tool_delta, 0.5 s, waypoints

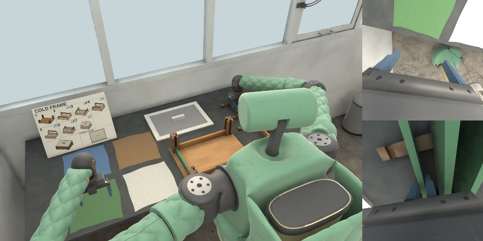R 351 1204 1602, 0 100 0, 92 0 39, 15. L -384 1003 721, 1 100 0, 92 0 39, 110. Base. Camera 1235, -2 63 77, 100 3 0

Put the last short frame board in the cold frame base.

R499500486500500500485 L500500500500500501500 B500500500
